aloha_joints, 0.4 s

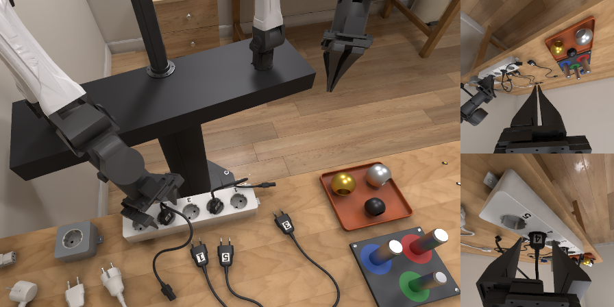R joints 25 14 123 6 83 -8, 423 -116 59, 49 36 -79, -57 82 2, 60. L joints -8 -13 110 51 62 -36, 372 288 228, 53 -39 -75, 58 81 -1, 3. Camera 700 -61 628, -53 20 -83, 38 92 -2
[-0.144, -0.225, 1.915, 0.892, 1.088, -0.620, 0.04, 0.431, 0.237, 2.148, 0.106, 1.446, -0.133, 0.80]

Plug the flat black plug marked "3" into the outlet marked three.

[-0.144, -0.225, 1.915, 0.892, 1.088, -0.620, 0.04, 0.431, 0.220, 2.152, 0.116, 1.445, -0.134, 0.80]
